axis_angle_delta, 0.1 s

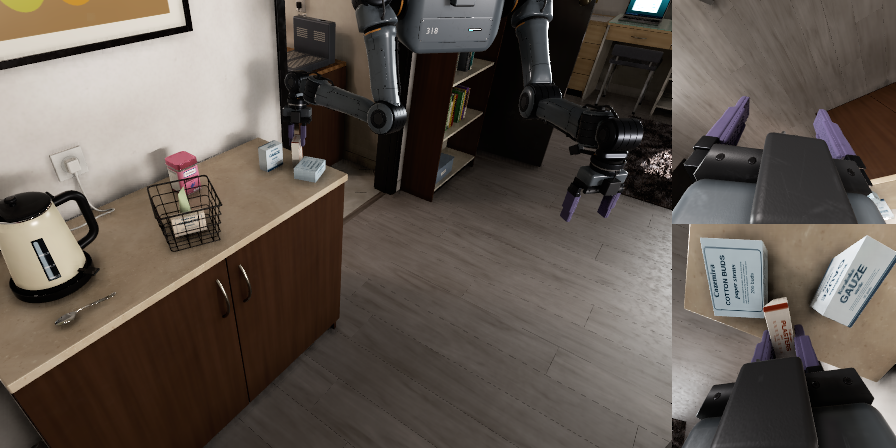R -63 -461 80, 19 -6 -98, -28 -96 0, 29. L 622 172 171, 0 0 -100, 0 -100 0, 94. Base. Camera 1379 -613 776, -79 16 -59, 19 98 2

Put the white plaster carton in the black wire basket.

right position: 0.1 0.0 0.7; rotation: -0.87 0.47 -0.14 1.8; gripper: 1.9
left position: 0.0 0.0 0.0
base: 0.0 0.0 0.0
